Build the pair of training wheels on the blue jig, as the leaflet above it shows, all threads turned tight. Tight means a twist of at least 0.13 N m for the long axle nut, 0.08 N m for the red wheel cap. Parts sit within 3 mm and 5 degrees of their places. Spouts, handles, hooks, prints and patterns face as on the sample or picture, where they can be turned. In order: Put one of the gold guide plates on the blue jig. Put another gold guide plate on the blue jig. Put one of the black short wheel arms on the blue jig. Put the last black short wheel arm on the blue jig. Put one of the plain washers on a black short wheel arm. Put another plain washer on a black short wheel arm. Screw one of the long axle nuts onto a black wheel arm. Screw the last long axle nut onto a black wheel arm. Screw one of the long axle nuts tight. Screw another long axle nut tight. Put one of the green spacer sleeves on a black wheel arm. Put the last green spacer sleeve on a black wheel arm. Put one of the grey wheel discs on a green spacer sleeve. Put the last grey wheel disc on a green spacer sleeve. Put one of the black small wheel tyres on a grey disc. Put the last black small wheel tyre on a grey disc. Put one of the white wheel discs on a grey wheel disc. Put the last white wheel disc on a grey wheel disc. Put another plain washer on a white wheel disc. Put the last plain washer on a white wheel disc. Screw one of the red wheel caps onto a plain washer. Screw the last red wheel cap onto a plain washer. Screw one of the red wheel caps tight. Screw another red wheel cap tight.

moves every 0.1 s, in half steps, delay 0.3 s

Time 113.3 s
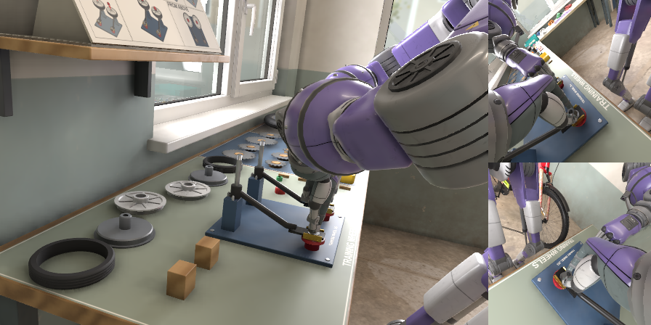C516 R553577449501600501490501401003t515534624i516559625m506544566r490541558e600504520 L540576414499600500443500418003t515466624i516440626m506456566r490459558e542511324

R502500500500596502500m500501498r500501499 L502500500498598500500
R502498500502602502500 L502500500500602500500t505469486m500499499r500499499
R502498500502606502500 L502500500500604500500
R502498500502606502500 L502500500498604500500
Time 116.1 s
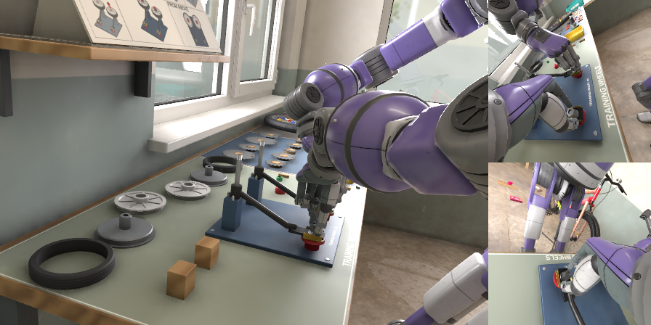C516 R553577449499600500569501428015t515526624i515568625m507543573r490540565e584505511 L541577414501600500524500403015t515474624i515432625m506457574r490460566e558517317

R498498500502424500500 L500498498500424502500
L500500498498464504500
R500500500500494500500
hold
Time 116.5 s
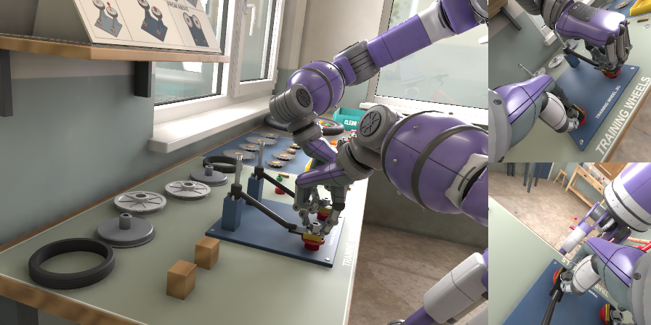C516 R553576449500600500599500486015t515526624i515568625m507543574r490540565e572504503 L541576414501600501578499438015t515474624i515432625m506457574r490460566e577529323

Ri500499500 L500500502500502500500
R500500500502500498500t500504500i500495500 Lt500496500i500504500
L500500502500502500500
R500500498i500495500 L500500502t500496500i500504500
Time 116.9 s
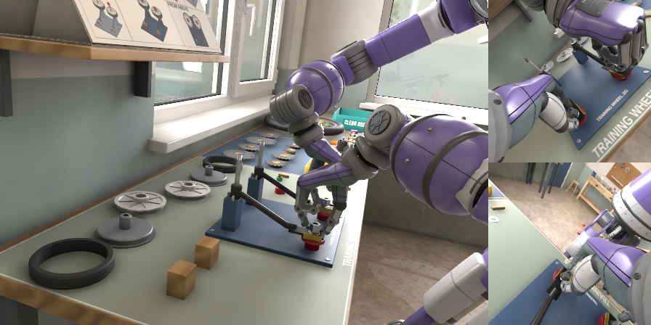C516 R553576449499600500600501492015t515526624i515568625m507543574r490540565e570504500 L541576413500600500583500444015t515474624i515432625m506457574r490460566e583532327

Rt500503500i500495500 L500500502500502500500t499496500i500505500
Rt500503500i500495500
Rt500503500i501494500 Lt500497500i501505500
Rt500503500i500500499 Lt500499500i500502500
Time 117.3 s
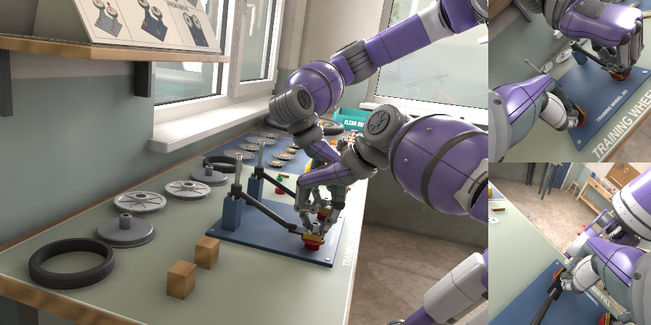C516 R553576449500600501600500492008t515530624i515562626m507543574r490540565e569504500 L540576414500600500582500443008t515469624i515437625m506457574r490460566e582532327

Rt500506498i501491497 Lt501488496i502513496m500500498r500500499
R498500500500530500500t501517494i503480492m500500498r500500498 L500500500500530500500t503477491i504523490m500500497r500500497
R500500500500574500500t503527489i506470487m500500497r500500497 L500500500500574500500t504470487i506529486m500500497
R498500502500598500500t503528488i506470485m500500497e562504553 L500500500500598500500t503472488m500500497r500500497
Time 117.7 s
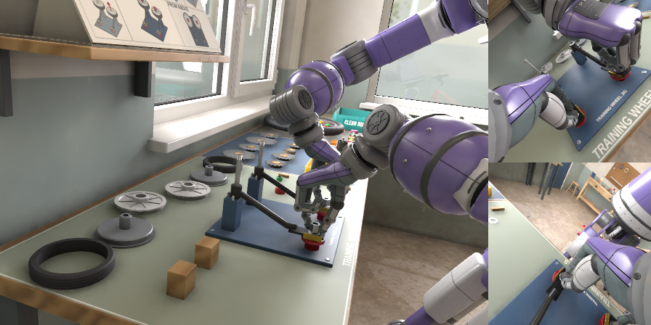C516 R553576449500600501600500493006t515531624i516561626m507543574r490540565e569504500 L540576414500600500582500443006t515468624i515439626m506457574r490460566e582532327

R498500502500604500500m500500497r500500497 L500500500500604498500t503471487m500500497r500500497
R498500502500602502500t504528488m500500497r500500497 L500500500500604498500m500500497
R500500502500606502500m500500497 L498500500500606498500m500500497r500500497
R500500504500604502500m500500497r500501497e586492548 L498500502500604498500
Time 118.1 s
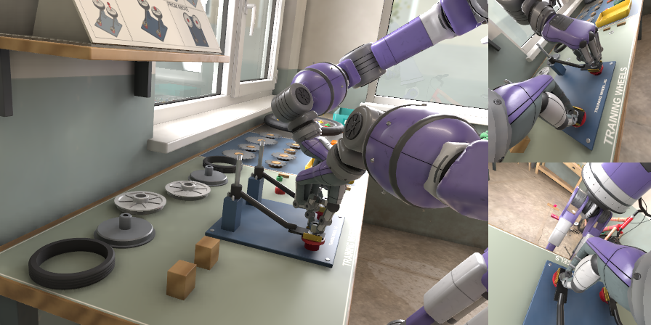C516 R553577449501600501581500442003t514533624i516559625m507543571r490540563e577505507 L541577414499600499541500409003t515466624i516441625m506456570r490460562e567523319

R500500504500606502500 L498500502500606498500m500500497r500499497e429480552
R500500504500606502500t506528488m500500497r500501497 L498498502500606498500
R500500502500600502500e585510515 L500498502500602498500i506529486m500500497r500499498
R502500502500598502500e591528498 L500498504500602500500
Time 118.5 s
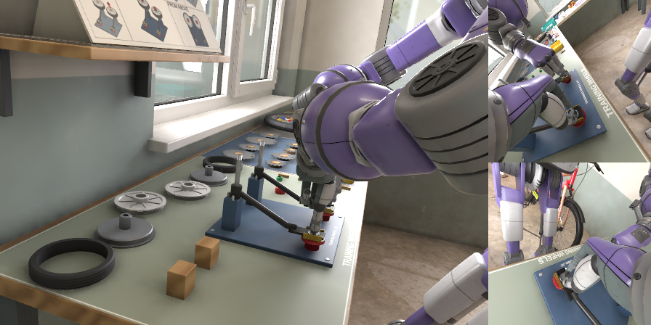C516 R553577449501600501516501401003t514533624i516559625m507544567r490541559e594505517 L541577414499600499464499407003t515466624i516441625m507456567r490460559e545511321

R504500502500596502500i506471486m500501498r500501499 L500498504500600500500
R504500500500596500500 L500498504500598500500m500499498r500499499
R504500500502602500500 L502498504500604500500
R502500500502606502500 L502498504498606500500
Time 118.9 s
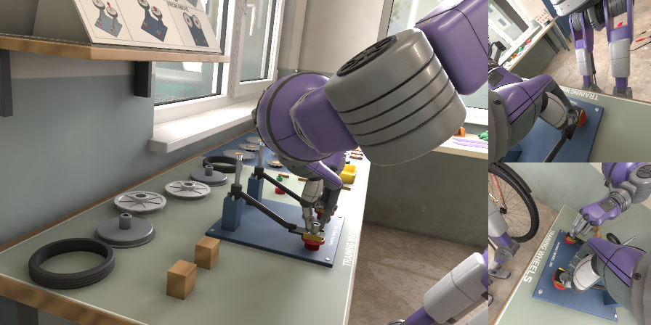C516 R553577449501600500445501416003t515533624i516559625m507544565r490542557e612507521 L541577414500600500410500456003t516466624i516441625m507456564r490458557e533511335

R502500500502608502500 L502498504498608500500
R504500500502588502500 L502498502500586500500
R504500500502546500500 L502498502500544500500
hold
